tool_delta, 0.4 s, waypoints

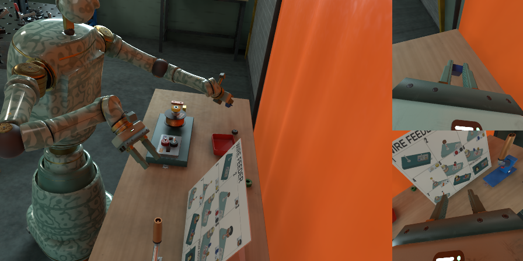R -78 669 850, 70 59 -41, -51 0 -86, 48. L 246 810 1571, 55 59 59, 73 -1 -68, 23. Base. Camera 886, 5 54 84, 100 -9 0

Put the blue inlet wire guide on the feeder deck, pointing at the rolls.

R500503499500500500500 L501500497500500500490 B472440562
